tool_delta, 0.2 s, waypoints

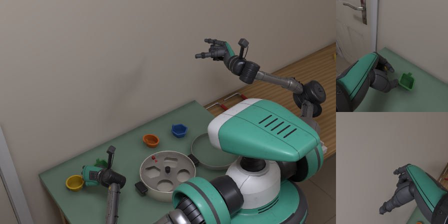R 111 922 1444, -94 8 33, 34 3 94, 72, tips 15 -12 123, 15 106 124, 6 44 75, -10 40 66, -21 39 60. L -307 1339 1237, 3 67 74, 100 0 -5, 11, tips 15 -28 124, 15 -65 125, 6 -44 74, -10 -40 66, -21 -39 59. Base. Camera 2286, -1 65 76, 100 2 0

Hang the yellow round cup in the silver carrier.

R500500500500500500499t500500500i500500500m500499500r500500500l500500500 L494486498515501487499t500500500i500500500m500500499r500501499l500500500 B500500500
